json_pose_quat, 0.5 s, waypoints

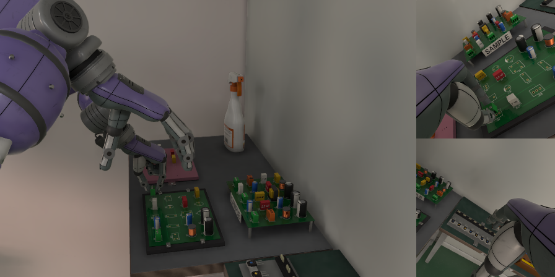R 459 -238 285, 0 0 -100, 100 0 0, 96, tips 15 -12 123, 21 106 124, 4 106 125, -13 107 122. L 468 124 48, 3 1 -100, -100 -3 -3, 0, tips 15 -35 124, 17 -56 125, 6 -45 63, -10 -43 56. Base. Camera 467 -822 546, 14 92 -37, 99 -15 -1
{"right": {"position": [0.459, -0.238, 0.285], "rotation": [0.000, -0.707, -0.707, 0.000], "gripper": 0.096, "thumb": [0.015, -0.012, 0.123], "index": [0.021, 0.106, 0.124], "middle": [0.004, 0.106, 0.125], "ring": [-0.013, 0.107, 0.122]}, "left": {"position": [0.468, 0.124, 0.048], "rotation": [0.012, -0.717, 0.697, -0.009], "gripper": 0.000, "thumb": [0.015, -0.035, 0.124], "index": [0.017, -0.056, 0.125], "middle": [0.006, -0.045, 0.063], "ring": [-0.010, -0.043, 0.056]}, "base": [0.000, 0.000, 0.000]}

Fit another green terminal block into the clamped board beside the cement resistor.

{"left": {"position": [0.468, 0.125, 0.040], "rotation": [0.012, -0.734, 0.679, -0.009], "thumb": [0.019, -0.051, 0.118], "index": [0.019, -0.040, 0.119], "ring": [-0.010, -0.042, 0.056]}}
